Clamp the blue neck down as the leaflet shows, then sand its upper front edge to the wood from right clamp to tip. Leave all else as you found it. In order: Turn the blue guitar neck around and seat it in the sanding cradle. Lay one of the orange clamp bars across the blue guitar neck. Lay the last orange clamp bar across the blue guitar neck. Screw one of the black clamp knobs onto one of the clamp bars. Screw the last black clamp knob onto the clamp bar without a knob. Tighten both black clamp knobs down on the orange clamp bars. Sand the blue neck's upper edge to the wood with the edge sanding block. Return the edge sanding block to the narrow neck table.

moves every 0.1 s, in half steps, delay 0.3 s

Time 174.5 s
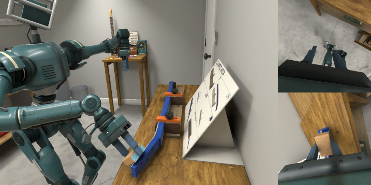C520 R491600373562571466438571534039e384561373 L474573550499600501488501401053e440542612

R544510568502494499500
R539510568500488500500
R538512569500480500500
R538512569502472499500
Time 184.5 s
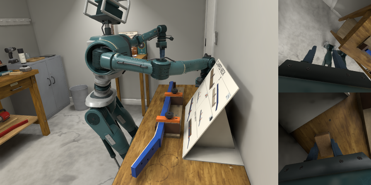C520 R586613498500600500413500550039e520554462 L541574625499600501512501401053e492542678

R500502500
R500506500
R500510500
R500510500
R500510500
R500510500
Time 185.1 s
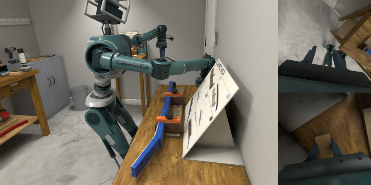C520 R586614499500600500413500550039e520555463 L541574625499600501512501401053e492542678

R500510500
R500500500
hold
hold
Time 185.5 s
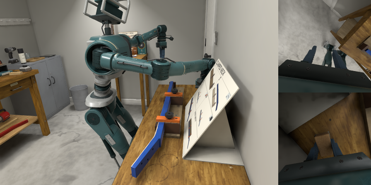C520 R586615499500600500413500550039e520555463 L540574625499600501512501401053e492542678

hold
hold
hold
R501500502500500500523
hold
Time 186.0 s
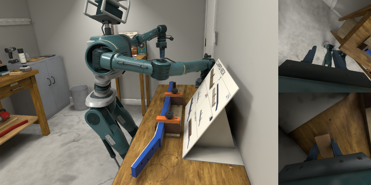C520 R586615499500600500413500550039e520555463 L541574625499600501512501401053e492542678

hold
hold
hold
hold
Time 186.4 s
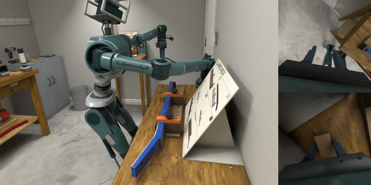C520 R586615499500600500413500550058e520555463 L541574625499600501512501401053e492542678

hold
hold
R499500498
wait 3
R500476500
R500448500
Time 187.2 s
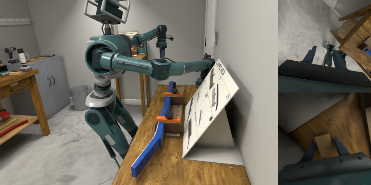C520 R586615499500600500413500550062e520555463 L541574625499600501512501401053e492542678

R498420501
R490410502
R476408506
R462414508
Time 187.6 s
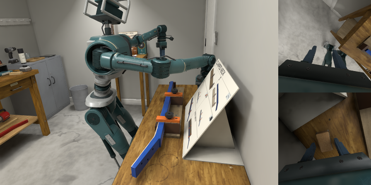C520 R585606499500600500413500550062e520551462 L541574625499600501512501401053e492542678

R452416511
R449422512
R455436512
R467452509
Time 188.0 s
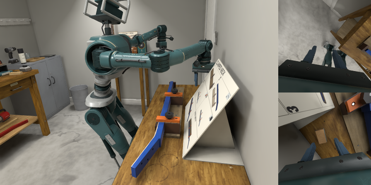C520 R580589500500600500413500550062e519544458 L541574625499600501512501401053e492542678

R482474504
hold
R498500501
hold
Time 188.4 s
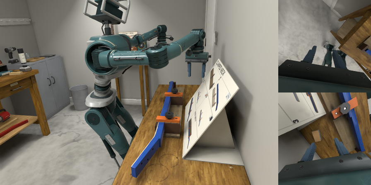C520 R571577502500600500413500550062e516539454 L541574625499600501512501401053e492542678

hold
hold
hold
hold
